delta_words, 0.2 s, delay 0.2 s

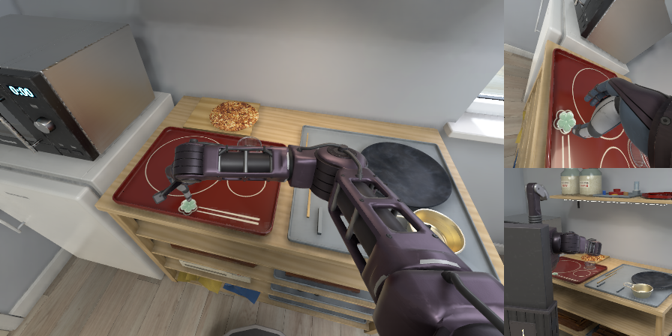R -183 479 344, 0 100 0, -66 0 75, 47, tips 13 9 105, 18 69 105, 3 69 105, -10 70 102, -23 72 92. Base. Head -10 48. Camera 1380, 0 75 66, 100 0 0

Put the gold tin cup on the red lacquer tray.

R left 2 down 1 near 1 tipaway 0 open 1t500500500i500500500m500500500r500500500l500500500 B491465500
